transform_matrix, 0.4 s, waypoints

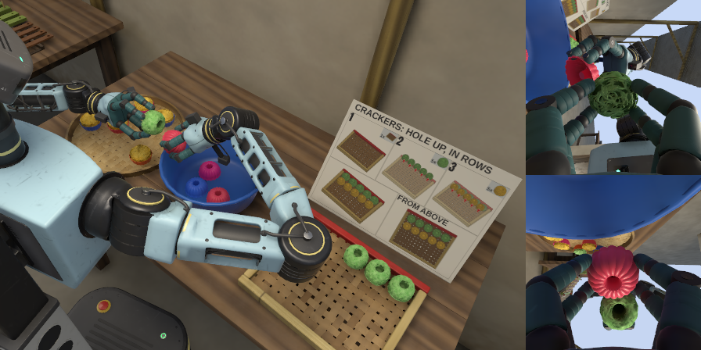R 374 -106 190, 4 78 -63, -100 6 1, 44, tips 19 -31 130, 19 30 131, -19 30 131, -19 -30 131. L 370 -31 231, -6 -99 8, 1 8 100, 38, tips 19 27 131, 19 -28 131, -19 -27 131, -19 27 131. Base. Camera -223 -549 908, 62 22 -75, 40 -91 6
right matrix: -0.043 -0.998 0.045 0.374 -0.627 0.062 0.777 -0.106 -0.778 0.006 -0.628 0.190; gripper: 0.044; thumb: 0.019 -0.031 0.130; index: 0.019 0.030 0.131; middle: -0.019 0.030 0.131; ring: -0.019 -0.030 0.131
left matrix: 0.998 0.007 -0.061 0.370 -0.062 0.084 -0.995 -0.031 -0.002 0.996 0.084 0.231; gripper: 0.038; thumb: 0.019 0.027 0.131; index: 0.019 -0.028 0.131; middle: -0.019 -0.027 0.131; ring: -0.019 0.027 0.131
base: 0.000 0.000 0.000

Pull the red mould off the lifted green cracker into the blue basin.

right matrix: -0.060 -0.998 0.018 0.382 -0.939 0.062 0.338 -0.121 -0.339 0.003 -0.941 0.147; gripper: 0.029; thumb: 0.019 -0.022 0.129; index: 0.019 0.017 0.128; middle: -0.019 0.017 0.128; ring: -0.019 -0.017 0.128
left matrix: 0.998 0.007 -0.062 0.370 -0.062 0.084 -0.995 -0.031 -0.002 0.996 0.085 0.231; gripper: 0.023; thumb: 0.019 0.022 0.130; index: 0.020 -0.019 0.129; middle: -0.018 -0.019 0.129; ring: -0.018 0.020 0.130
